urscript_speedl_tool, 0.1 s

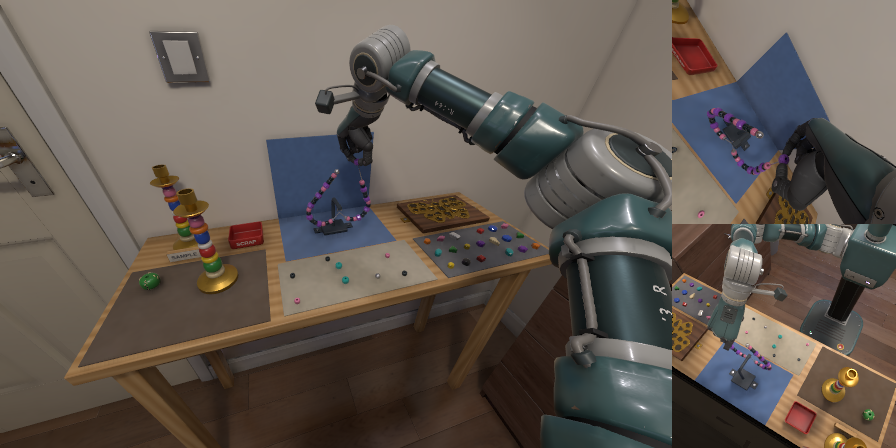R 54 196 542, 27 96 7, -52 9 85, 5, tips 18 32 106, 18 60 108, 7 44 65, -10 42 57, -22 41 52. Base. Head -18 33. Camera 401, 0 55 83, 100 0 0

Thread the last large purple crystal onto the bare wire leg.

speedl(in_tool([0.000, 0.001, 0.014, 0.00, 0.00, 0.00]), a=5)
rq_move(249)
set_thumb([-0.008, -0.019, 0.010])
set_index([-0.003, 0.027, 0.017])
set_middle([0.000, 0.000, 0.000])
set_ring([0.000, 0.000, 0.000])
set_little([0.000, 0.000, 0.000])
set_base([0.000, 0.000, 0.00])
set_head([0.00, 0.00])
